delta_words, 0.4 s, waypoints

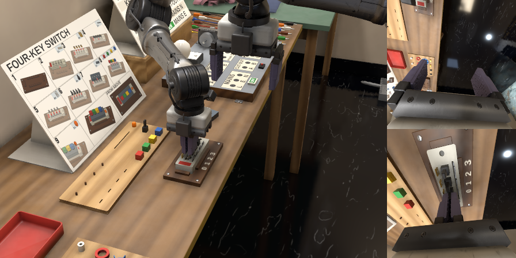R -9 667 992, 0 100 0, 94 0 -34, 4. L 93 387 803, 0 100 0, 94 0 -34, 94. Base. Camera 1528, 0 53 85, 100 0 0

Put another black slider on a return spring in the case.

R down 1 tipaway 0 open 15 L right 0 B500500500
